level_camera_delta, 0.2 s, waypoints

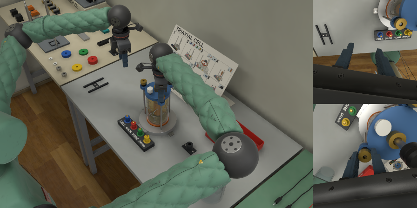R 14 922 968, 0 100 0, 2 0 100, 27. L -145 855 1121, 0 100 0, 33 0 -94, 48. Base. Camera 1151, 0 71 71, 100 1 0

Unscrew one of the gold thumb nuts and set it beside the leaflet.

R502500499499447500473 L500500500
